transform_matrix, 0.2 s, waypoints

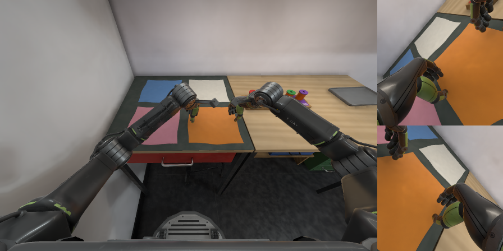R 559 -222 870, 0 0 -100, 97 24 0, 32, tips 15 24 124, 21 71 125, 4 72 125, -12 73 122, -28 75 109. L 555 -28 866, -1 0 -100, -97 24 1, 35, tips 15 -22 124, 21 -72 125, 4 -72 125, -12 -73 122, -27 -75 110. Base. Head 0 49. Camera 101 -2 1323, 66 0 -75, 0 -100 0
right matrix: -0.244 0.970 0.004 0.559 0.970 0.244 -0.002 -0.222 -0.003 0.003 -1.000 0.870; gripper: 0.032; thumb: 0.015 0.024 0.124; index: 0.021 0.071 0.125; middle: 0.004 0.072 0.125; ring: -0.012 0.073 0.122; little: -0.028 0.075 0.109
left matrix: -0.243 -0.970 -0.011 0.555 -0.970 0.243 -0.003 -0.028 0.005 0.010 -1.000 0.866; gripper: 0.035; thumb: 0.015 -0.022 0.124; index: 0.021 -0.072 0.125; middle: 0.004 -0.072 0.125; ring: -0.012 -0.073 0.122; little: -0.027 -0.075 0.110
base: 0.000 0.000 0.000
head: -0.001 0.850

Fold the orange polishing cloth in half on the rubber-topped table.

right matrix: -0.243 0.970 0.003 0.559 0.970 0.243 -0.002 -0.222 -0.003 0.003 -1.000 0.856; gripper: 0.036; thumb: 0.015 0.021 0.124; index: 0.021 0.072 0.125
left matrix: -0.242 -0.970 -0.010 0.556 -0.970 0.243 -0.003 -0.028 0.005 0.009 -1.000 0.852; gripper: 0.036; thumb: 0.015 -0.021 0.124
